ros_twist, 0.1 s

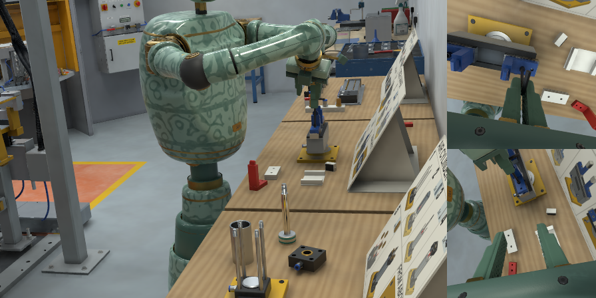R 493 -193 258, -26 56 -79, 97 15 -21, 42. L 443 -32 186, -3 -2 -100, 24 -97 1, 5. Base. Camera 1147 -1761 610, -49 82 -28, 87 49 -9

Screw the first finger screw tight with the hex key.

right_twist: {linear: {x: 0.000, y: 0.000, z: 0.000}, angular: {x: 0.00, y: 0.00, z: 0.00}}
right_gripper: {position: 0.042}
left_twist: {linear: {x: 0.000, y: -0.001, z: 0.000}, angular: {x: -0.02, y: 0.01, z: -2.04}}
left_gripper: {position: 0.000}
cmd_vel: {linear: {x: 0.000, y: 0.000}, angular: {z: 0.00}}
